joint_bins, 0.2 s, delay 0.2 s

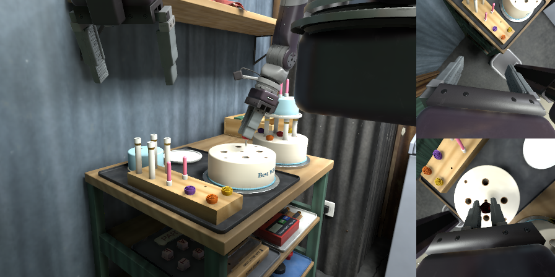R joints 11 27 50 92 -92 -22 -152, 424 -176 145, 23 33 -92, 82 -57 -1, 24. L joints 29 5 23 128 -129 -33 -131, 342 236 312, 23 -35 -91, -83 -55 0, 94. Torso joints 902. Base. Camera -9 472 323, 64 -73 -25, -75 -67 2

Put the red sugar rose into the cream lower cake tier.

127 131 132 122 132 128 125 58 128 128 128 128 128 128 128 255 128 128 128 128
